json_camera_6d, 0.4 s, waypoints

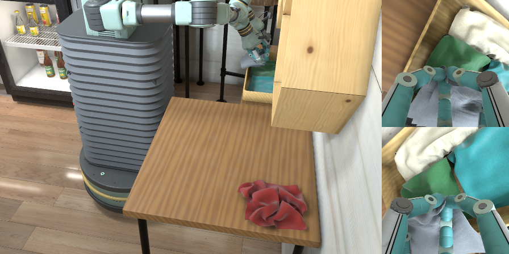R 310 -284 1598, 55 68 49, -80 60 6, 0, tips 0 -11 145, 5 4 143, -6 5 143. L 330 -348 1678, 52 78 36, 60 -3 -80, 1, tips 0 10 145, 6 -5 144, -6 -5 144. Base. Camera 846, 0 -79 -62
{"right": {"position": [0.310, -0.284, 1.598], "rotation": [0.252, 0.428, -0.868, -0.798, 0.600, 0.064], "gripper": 0.000, "thumb": [0.000, -0.011, 0.145], "index": [0.005, 0.004, 0.143], "middle": [-0.006, 0.005, 0.143]}, "left": {"position": [0.330, -0.348, 1.678], "rotation": [0.610, -0.631, 0.479, 0.599, -0.028, -0.800], "gripper": 0.001, "thumb": [0.000, 0.010, 0.145], "index": [0.006, -0.005, 0.144], "middle": [-0.006, -0.005, 0.144]}, "base": [0.000, 0.000, 0.000]}

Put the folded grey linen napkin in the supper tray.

{"right": {"position": [0.342, -0.271, 1.600], "rotation": [0.253, 0.427, -0.868, -0.798, 0.599, 0.063], "gripper": 0.000, "thumb": [0.000, -0.002, 0.140], "index": [-0.004, -0.002, 0.137], "middle": [0.003, -0.002, 0.137]}, "left": {"position": [0.363, -0.335, 1.680], "rotation": [0.613, -0.625, 0.484, 0.604, -0.024, -0.796], "gripper": 0.000, "thumb": [0.000, 0.000, 0.140], "index": [-0.004, 0.002, 0.137], "middle": [0.004, 0.002, 0.137]}, "base": [0.000, 0.000, 0.000]}
